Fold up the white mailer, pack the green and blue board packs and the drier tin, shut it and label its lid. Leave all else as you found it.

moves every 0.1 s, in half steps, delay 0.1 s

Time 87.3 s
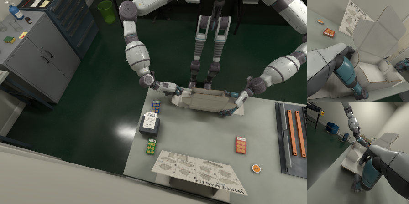C561 R509760401532595493592467479025t524526633i525591635m509554593e443661497 L588763383412544519521500598119t522522646i530359646m506359647e731701455

R527536492
R547514488500502500500
R549482487497502501500 Li500503501
R542458492494502498500
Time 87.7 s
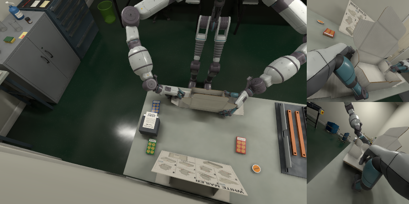C561 R515767398532594493592467478025t524526633i525591635m509554593e445663493 L588763383412544519521500598119t521522646i530359646m506359647e731701455

R532440492489504498500 Lt500496502
R529440496488504497500
R535442494487504498500
R542448492488504499500
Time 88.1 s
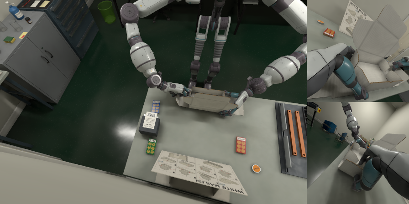C561 R522755397533593485591465478026t524525633i525591635m509554593e442658497 L589763383412544519521500598119t521523646i530358646m506359647e732701455

R550454490487504501500
R554458491486506500500 Lt501495501i501504501
R558468493486506500500 Lt501495501
R559476491487506501500t499503499
